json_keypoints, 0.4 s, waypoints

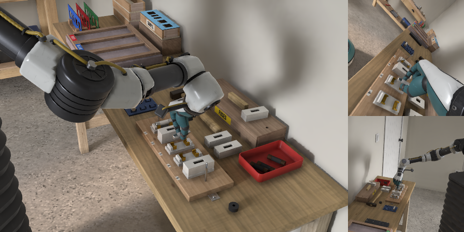R 367 -519 872, 12 -2 -99, 64 77 6, 2, tips 15 35 124, 16 58 126, 6 45 63, -10 43 56, -22 42 51. Base. Camera -443 -849 1504, 77 33 -55, 41 -91 1
{"arm": {"points": [352.1, -516.7, 991.0, 359.7, -527.7, 871.2, 373.5, -511.0, 872.5], "thumb": [15.5, 34.9, 124.3], "index": [16.3, 58.5, 125.5], "middle": [6.3, 44.6, 62.9], "ring": [-10.1, 43.1, 55.9], "little": [-21.8, 41.7, 51.0]}, "base": [0.0, 0.0, 0.000]}

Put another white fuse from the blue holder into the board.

{"arm": {"points": [352.0, -517.2, 987.3, 359.2, -527.7, 867.5, 371.8, -512.3, 868.6], "thumb": [17.1, 46.9, 120.7], "index": [18.1, 46.2, 121.3], "middle": [6.3, 44.6, 62.8], "ring": [-10.2, 43.4, 55.7], "little": [-21.1, 40.8, 51.7]}}
